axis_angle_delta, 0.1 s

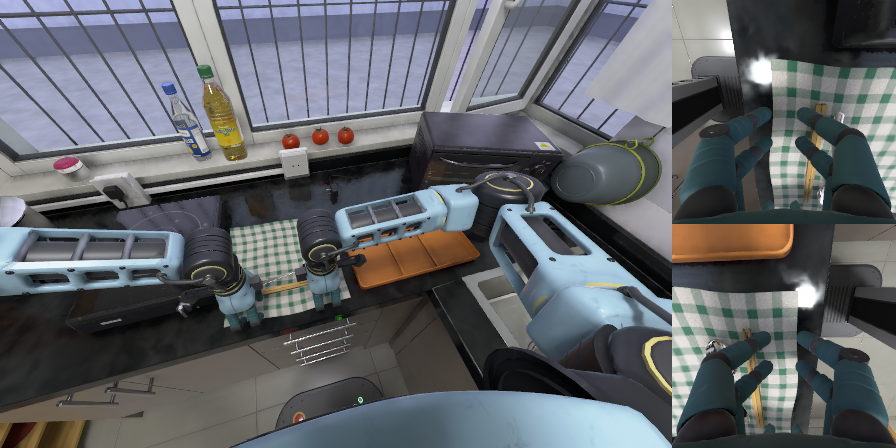R 348 -45 37, 0 0 -100, -100 0 0, 26, tips 19 -21 131, 19 21 131, -19 21 131, -19 -21 131. L 350 125 36, 0 0 -100, 100 0 0, 26, tips 19 21 131, 19 -21 131, -19 -21 131, -19 21 131. Base. Head -14 50. Camera 128 -18 550, 62 -16 -77, -24 -97 0

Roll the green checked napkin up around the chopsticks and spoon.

right position: 0.0 0.1 -1.6; rotation: 0.41 -0.89 -0.19 0.1; gripper: 2.6; thumb: 0.0 0.0 0.0; index: 0.0 0.0 0.0; middle: 0.0 0.0 0.0; ring: 0.0 0.0 0.0
left position: 0.2 0.0 -1.8; rotation: -0.66 -0.75 0.04 0.1; gripper: 2.6; index: 0.0 0.0 0.0; middle: 0.0 0.0 0.0; ring: 0.0 0.0 0.0
base: 0.0 0.0 0.0
head: -0.1 0.0
